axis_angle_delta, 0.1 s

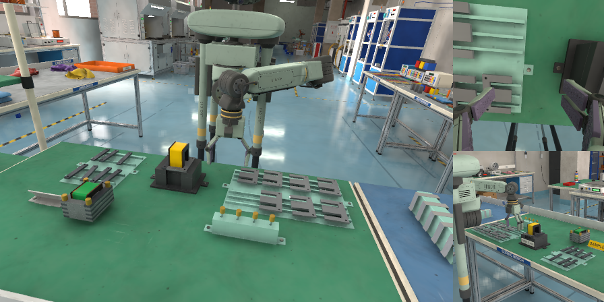R 568 72 77, 1 0 -100, 8 -100 0, 104. Base. Camera 1325 186 466, -90 -14 -42, -18 98 6

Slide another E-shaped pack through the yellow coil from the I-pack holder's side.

position: -1.1 1.5 -0.4; rotation: 0.01 0.02 1.00 23.6
